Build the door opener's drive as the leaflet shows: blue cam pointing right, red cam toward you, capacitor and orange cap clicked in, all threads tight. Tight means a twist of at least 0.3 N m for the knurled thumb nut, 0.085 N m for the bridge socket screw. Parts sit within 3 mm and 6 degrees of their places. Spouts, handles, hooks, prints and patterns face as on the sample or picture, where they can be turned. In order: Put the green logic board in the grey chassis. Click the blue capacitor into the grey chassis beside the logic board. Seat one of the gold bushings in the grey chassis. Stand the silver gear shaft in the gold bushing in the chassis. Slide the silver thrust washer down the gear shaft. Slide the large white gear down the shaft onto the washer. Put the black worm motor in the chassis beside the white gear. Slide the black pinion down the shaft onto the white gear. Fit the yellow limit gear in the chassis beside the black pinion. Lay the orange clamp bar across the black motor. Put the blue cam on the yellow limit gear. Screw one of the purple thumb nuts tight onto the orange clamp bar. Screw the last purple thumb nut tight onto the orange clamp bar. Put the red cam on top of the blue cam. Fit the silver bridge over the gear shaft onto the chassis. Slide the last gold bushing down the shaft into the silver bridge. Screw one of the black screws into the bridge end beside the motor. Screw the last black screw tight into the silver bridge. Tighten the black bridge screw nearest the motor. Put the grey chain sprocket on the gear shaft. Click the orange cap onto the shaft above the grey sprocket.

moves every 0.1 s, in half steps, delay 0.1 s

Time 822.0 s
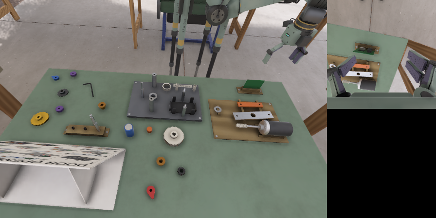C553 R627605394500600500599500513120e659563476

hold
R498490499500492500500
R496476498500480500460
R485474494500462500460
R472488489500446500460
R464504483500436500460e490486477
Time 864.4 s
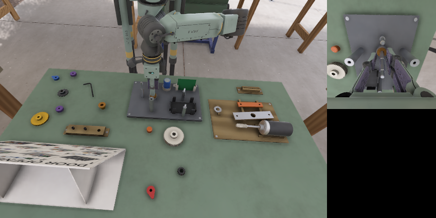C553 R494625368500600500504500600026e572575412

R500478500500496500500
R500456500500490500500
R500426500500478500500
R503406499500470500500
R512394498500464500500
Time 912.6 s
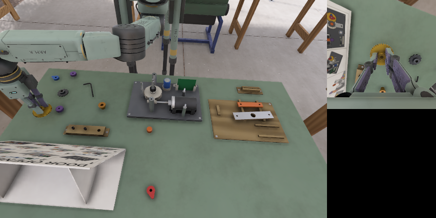C553 R396622343500600499477501597020e484568363

R627468539503504499500
R627470539503504499500
R629472539503504499500
R630472540503504499500
R629470539501504498500
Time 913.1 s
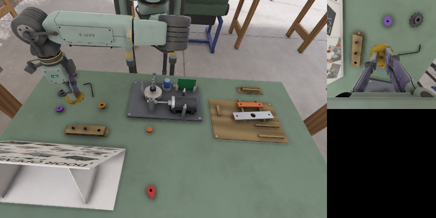C553 R425615351499600499480501598020e511563367

R627470539501504498500
R625472538503506499500e610508558
R627472539e610516564
R630472540503504499500
R628472541501504498500
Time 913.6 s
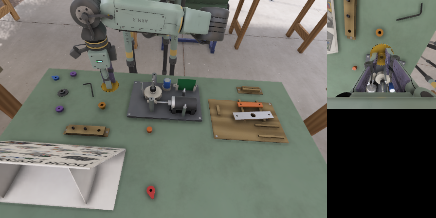C553 R461607361499600499484501599020e547564385

R620484538
R606496532503504499500e576504594
R567516521e547496569
R533528509
R510524502
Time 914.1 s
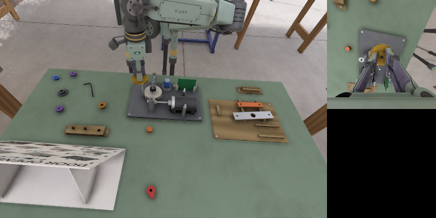C553 R483607368499600500487500599020e564567403

hold
hold
hold
R499500502
R499502502
R498504504
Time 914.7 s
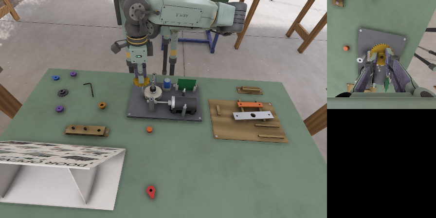C553 R483609368500600500487500599020e564568403

R499508502
R500512500
R500512500
R500512500
R500512500
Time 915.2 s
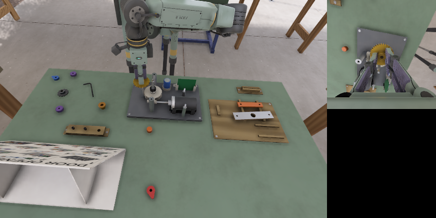C553 R483611369500600500487500599020e565569403

R500512500
R502512501
R502512501
R500512500
R500512500
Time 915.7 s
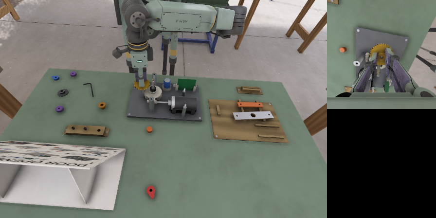C553 R483614369500600500487500599020e565570403

R500512500
R500512500
R500512500
R500512500
R500512500
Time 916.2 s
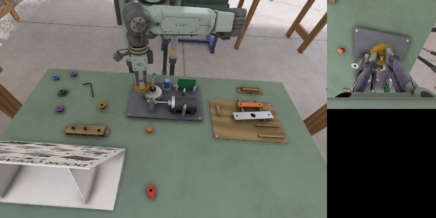C553 R483617369500600500487500599020e566572403

R500512500
R500512500
R500508500
hold
hold
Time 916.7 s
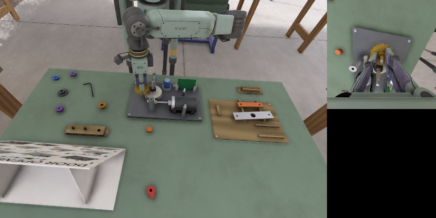C553 R483620369500600500487500599020e566573402

R500502500500500500511
hold
hold
hold
hold
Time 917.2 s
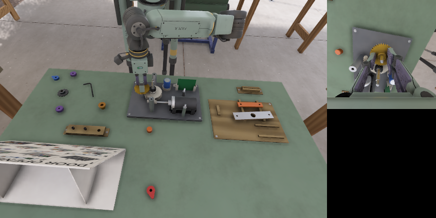C553 R483620369500600500487500599031e566573402

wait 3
R500478500
R503454499500502500500
R513426499
R533412498500502500509
R569428496501504498500e521470560
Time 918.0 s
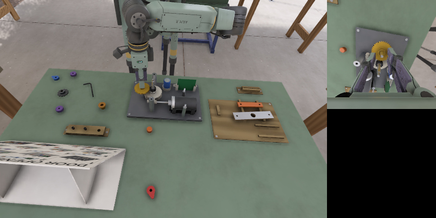C553 R485609368500600500488500599031e566568405

R602462494e535480590
R623494494500504500500e542492610
R626514493500504500500e538510602
R626526493e527506597
R626526493501502498500e520508588
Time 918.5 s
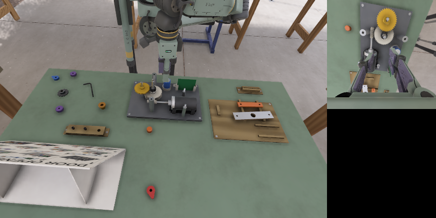C553 R512604366500600500491500600040e575567430

R625524495501504498500e512500583
R625526495e511512567
R626526493501504498500e511522552
R629526492e504506549
R628526494498504499500e500500543
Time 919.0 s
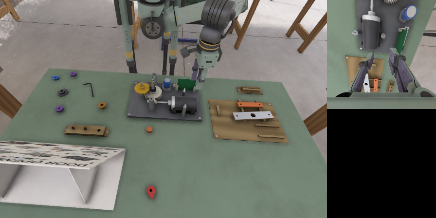C553 R545610364499600501494499600040e578570447

R626524493499504497500
R629526492499504497500
R629526492
R626526493501504498500
R622528492
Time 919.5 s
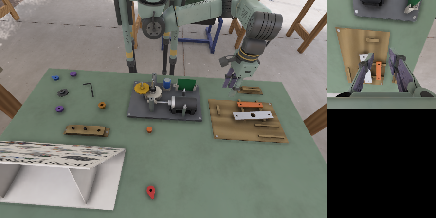C553 R578617362500600500497500600040e580575450

R610536491499504497500
R594542493
R559544494499502497500
R526540495
R506526496
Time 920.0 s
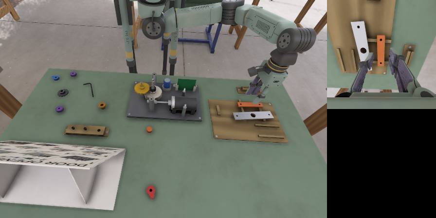C553 R601625361500600500499500600040e581580448

R501510498
hold
hold
hold
R500514500
